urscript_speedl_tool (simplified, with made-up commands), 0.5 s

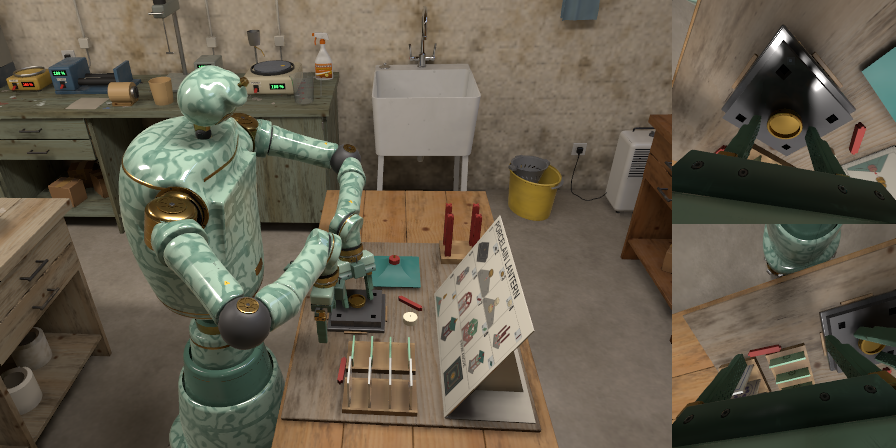R -58 895 998, 0 100 0, 15 0 99, 110. L 18 953 1143, 11 97 -24, 91 0 42, 62. Base. Camera 1839, -2 53 85, 100 4 0

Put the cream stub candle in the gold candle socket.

right: speedl(in_tool([-0.101, 0.070, 0.025, 0.00, 0.01, -0.31]), a=5)
right: rq_move(39)
left: speedl(in_tool([0.030, 0.025, -0.085, -0.01, 0.04, 0.00]), a=5)
left: rq_move(118)
set_base([0.000, 0.000, 0.000])
